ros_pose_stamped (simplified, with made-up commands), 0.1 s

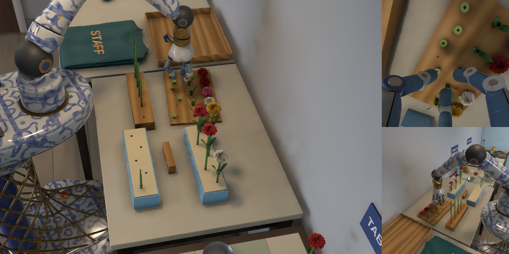R 547 -65 108, -1 0 -100, 92 -40 -1, 26, tips 0 -21 147, 18 10 147, -18 11 147. Base. Camera -184 -1195 1225, 40 57 -72, 84 -54 4
pose: {position: {x: 0.5469, y: -0.0648, z: 0.1078}, orientation: {x: -0.837, y: -0.547, z: 0.005, w: 0.002}}
gripper: {position: 0.0262}
thumb: {thumb_x: 0.0000, thumb_y: -0.0212, thumb_z: 0.1467}
index: {index_x: 0.0183, index_y: 0.0104, index_z: 0.1466}
middle: {middle_x: -0.0182, middle_y: 0.0106, middle_z: 0.1466}
base: {forward: 0.0000, left: 0.0000, turn_left: 0.000}

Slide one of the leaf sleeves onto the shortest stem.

pose: {position: {x: 0.5798, y: -0.0399, z: 0.0970}, orientation: {x: -0.842, y: -0.539, z: -0.001, w: -0.001}}
gripper: {position: 0.0263}
thumb: {thumb_x: 0.0000, thumb_y: -0.0213, thumb_z: 0.1467}
index: {index_x: 0.0183, index_y: 0.0105, index_z: 0.1466}
middle: {middle_x: -0.0182, middle_y: 0.0105, middle_z: 0.1466}
